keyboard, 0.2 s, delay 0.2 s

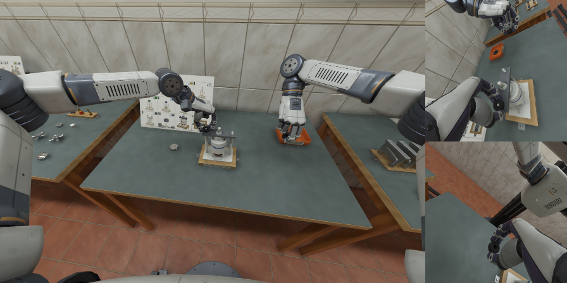R 271 349 382, 1 100 -1, -11 0 -99, 22, tips 15 27 124, 24 63 125, 7 64 125, -10 43 56, -22 42 51. L -28 363 443, -1 100 0, -91 0 -42, 21, tips 14 -28 124, 24 -65 126, 6 -64 125, -10 -43 56, -22 -42 51. Base. Head 3 45. Camera 541, 0 70 71, 100 0 0

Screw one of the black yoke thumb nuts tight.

R> x15 L> e22 x15
